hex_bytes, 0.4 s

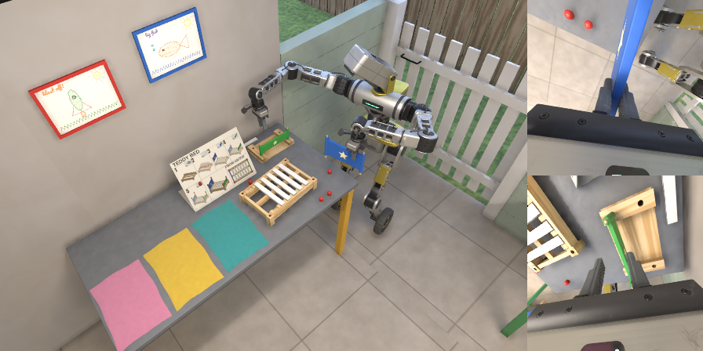R -108 1386 1603, 11 99 -12, -50 16 85, 36. L 354 1353 1294, 0 100 0, 64 0 77, 12. Base. Camera 1606, -6 75 66, 100 7 0

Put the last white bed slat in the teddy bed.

896B33A2B86F8196C5AD1800800800800800800FFF800800800
